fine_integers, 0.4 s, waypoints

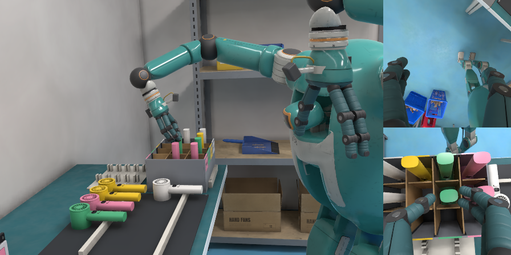R 399 -379 158, -41 26 -87, 50 86 2, 39, tips 0 -29 145, 12 28 147, -12 26 146. L 359 357 316, 0 0 -100, 0 -100 0, 126, tips 0 75 145, 12 -74 147, -12 -74 147. Base. Camera 785 900 497, -32 -92 -23, -94 34 -5
39939,-37868,15771,-6828,-25593,-2070,3853,0,-2851,14525,1152,2826,14664,-1151,2598,14606,35946,35734,31603,31393,-1,5,12610,0,7513,14545,1151,-7403,14656,-1152,-7404,14656,0,0,0

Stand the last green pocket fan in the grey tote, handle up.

43265,-34971,18821,-7251,-27104,-1481,3873,0,-2910,14510,1151,2798,14690,-1151,2742,14707,35909,35732,31618,31393,0,12,12610,0,7514,14544,1151,-7403,14656,-1152,-7404,14656,18,10,0
